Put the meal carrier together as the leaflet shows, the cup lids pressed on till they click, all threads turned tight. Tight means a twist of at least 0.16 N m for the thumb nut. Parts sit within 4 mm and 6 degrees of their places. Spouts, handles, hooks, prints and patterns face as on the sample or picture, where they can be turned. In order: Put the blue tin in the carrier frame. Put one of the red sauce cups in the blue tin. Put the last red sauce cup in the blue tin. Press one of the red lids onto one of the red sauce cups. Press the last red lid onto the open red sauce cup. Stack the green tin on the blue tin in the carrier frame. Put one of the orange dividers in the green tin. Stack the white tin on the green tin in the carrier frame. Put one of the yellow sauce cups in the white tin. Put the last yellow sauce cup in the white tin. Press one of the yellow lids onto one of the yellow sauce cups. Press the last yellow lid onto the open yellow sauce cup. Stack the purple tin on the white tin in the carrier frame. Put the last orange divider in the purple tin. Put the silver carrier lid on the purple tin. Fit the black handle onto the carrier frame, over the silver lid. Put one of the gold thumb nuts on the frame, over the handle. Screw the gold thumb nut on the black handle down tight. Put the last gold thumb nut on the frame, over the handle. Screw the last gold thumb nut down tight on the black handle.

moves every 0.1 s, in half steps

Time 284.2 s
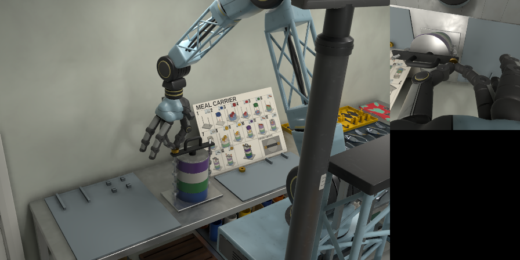C526 R486677585500600500415501447000t500488674i530604672m500506677r470604672e550535523

R498508502500602500500i500494503m500486494r500492504
R498508502500600500500t500510497r500495502
R498508502500600500500i500497501r500497501
R500508502500600500500i500496501r500498501
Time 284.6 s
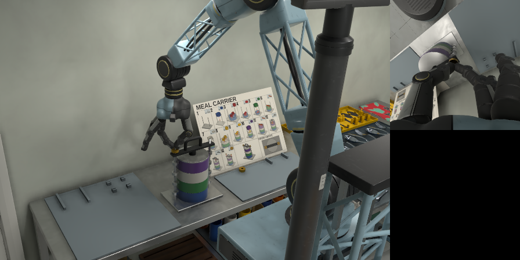C526 R486677585500600500401500512000t500489675i530598675m500506678r470597675e546535519

R500508502500600500500r500498501
R500508502500600500500i500498501m500485493
R500508502500600500500
R500508502500600500500
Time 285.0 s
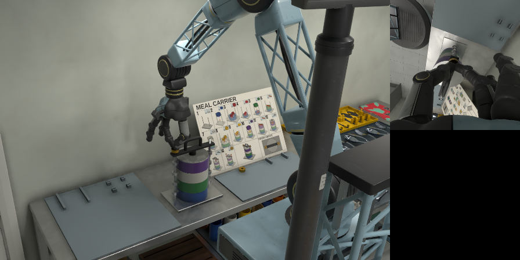C526 R486677586500600500431500572000t500489675i530595676m500507678r470595676e542535516

R500508502500600500500
R500508500500600500500
R500508500502602500500
R500508500502600500500
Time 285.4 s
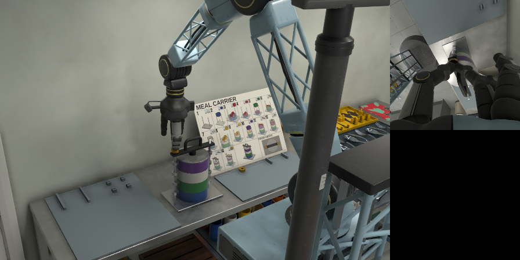C526 R487677586500600500492500600000t500489675i530595676m500507678r470595676e539536513

R500508500502576500500
R500508500500540500500
hold
hold
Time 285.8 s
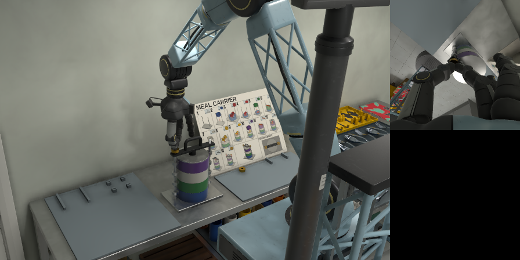C526 R487677586500600500526500596000t500489675i530595676m500507678r470595676e537536511

R498496500500506500500
R498486500
R498486500500472500500
R498490500500432500500
